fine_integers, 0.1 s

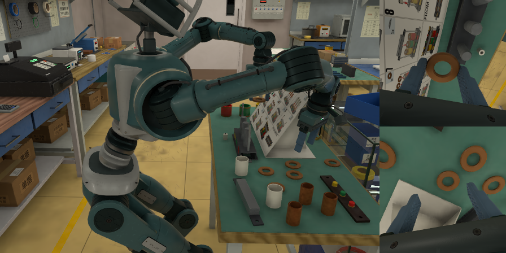R 503 -146 86, -9 15 -98, -86 -50 0, 74. L 447 96 176, 0 -1 -100, -97 26 0, 50. Base. Camera -86 -971 525, 22 90 -37, 97 -24 0
50303,-14567,8580,-26373,15163,2326,7400,44685,9587,17644,19098,-24878,66,4981,0,0,0

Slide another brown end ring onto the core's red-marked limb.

50237,-14552,8431,-26372,15165,2327,7400,44552,9623,17598,19099,-24882,63,4600,-15,3,-1
